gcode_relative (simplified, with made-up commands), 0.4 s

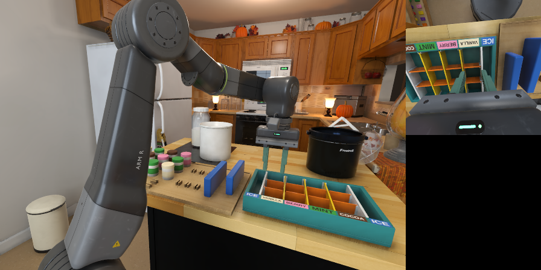R 558 -3 119, 0 1 -100, -52 85 0, 37. Base. Camera 66 -331 337, 56 80 -22, 82 -57 2

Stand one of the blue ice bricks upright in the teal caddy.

G91 G1 X-22.2 Y90.2 Z7.2 A-0.2 B-0.1 C0.0 S38.3
